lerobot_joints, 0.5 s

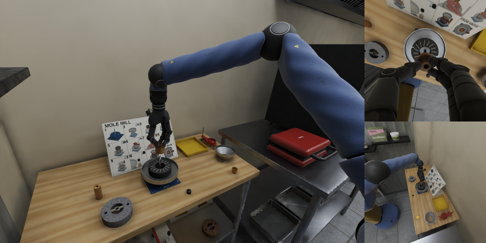R joints 129 10 -128 88 -63 38 -124, 830 -12 233, 0 -3 -100, 31 -95 3, 13, tips 0 -20 176, 15 15 178, -15 17 178. Torso joints 623. Base. Camera 146 287 666, 78 -49 -39, -51 -86 5
{"j1.pos": 129.0, "j2.pos": 10.1, "j3.pos": -128.3, "j4.pos": 88.4, "j5.pos": -62.7, "j6.pos": 38.3, "j7.pos": -123.7, "grip.pos": 9, "thumb_x.pos": 0.0, "thumb_y.pos": -19.6, "thumb_z.pos": 176.3, "index_x.pos": 15.2, "index_y.pos": 15.4, "index_z.pos": 177.8, "middle_x.pos": -15.2, "middle_y.pos": 16.7, "middle_z.pos": 177.8, "t1.pos": 622.8, "forward.pos": 0.0, "left.pos": 0.0, "turn_left.pos": 0.0}

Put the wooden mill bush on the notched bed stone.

{"j1.pos": 128.0, "j2.pos": 10.4, "j3.pos": -128.3, "j4.pos": 89.2, "j5.pos": -62.0, "j6.pos": 36.6, "j7.pos": -122.9, "grip.pos": 0, "thumb_x.pos": 0.0, "thumb_y.pos": -16.6, "thumb_z.pos": 175.5, "index_x.pos": 15.2, "index_y.pos": 13.4, "index_z.pos": 176.8, "middle_x.pos": -15.2, "middle_y.pos": 13.7, "middle_z.pos": 176.9, "t1.pos": 622.9, "forward.pos": 0.0, "left.pos": 0.0, "turn_left.pos": 0.0}
